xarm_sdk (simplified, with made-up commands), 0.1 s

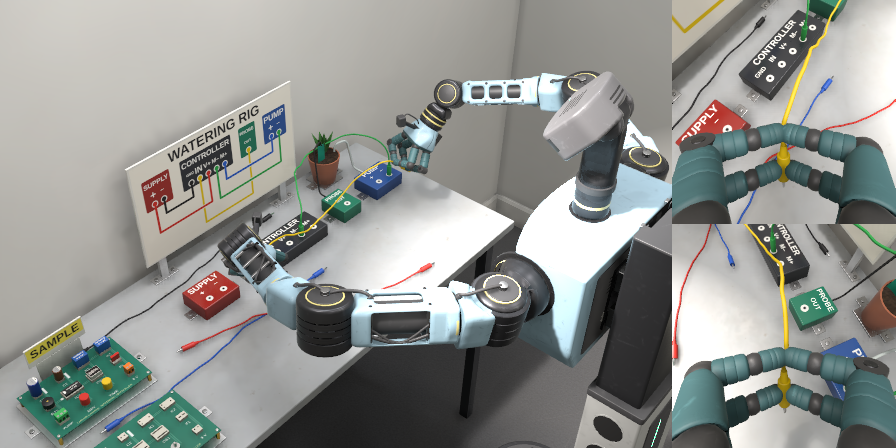R 630 -196 131, 25 56 -79, 92 -40 1, 0, tips 19 -4 108, 19 6 109, -19 9 107, -19 -9 107. L 619 258 130, 35 -49 -79, -82 -57 -1, 0, tips 19 4 108, 19 -6 109, -19 -9 107, -19 9 107. Base. Camera -411 1107 1340, 53 -56 -64, -73 -68 -2
right.set_servo_cartesian([630.2, -196.4, 130.7, 179.1, -37.5, 67.0])
right.set_gripper_position(0)
right.move_thumb(18.6, -4.0, 108.2)
right.move_index(18.6, 6.0, 108.6)
right.move_middle(-18.6, 9.1, 107.0)
right.move_ring(-18.6, -8.8, 107.1)
left.set_servo_cartesian([619.4, 257.9, 130.4, -179.3, -37.4, -55.7])
left.set_gripper_position(0)
left.move_thumb(18.6, 3.8, 108.3)
left.move_index(18.6, -5.6, 108.6)
left.move_middle(-18.6, -9.2, 107.2)
left.move_ring(-18.6, 8.6, 107.4)
base.move(0.0, 0.0, 0.0)

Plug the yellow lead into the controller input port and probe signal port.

right.set_servo_cartesian([654.8, -182.2, 146.3, 179.6, -56.2, 50.5])
right.move_thumb(18.6, 12.8, 89.5)
right.move_index(18.6, -17.9, 78.6)
right.move_middle(-18.6, -12.9, 82.0)
right.move_ring(-18.6, 13.1, 81.1)
left.set_servo_cartesian([649.4, 227.0, 144.9, -179.2, -56.1, -44.7])
left.set_gripper_position(1)
left.move_thumb(18.6, -12.8, 90.7)
left.move_index(18.6, 18.3, 78.6)
left.move_middle(-18.6, 13.8, 81.0)
left.move_ring(-18.6, -14.3, 81.0)
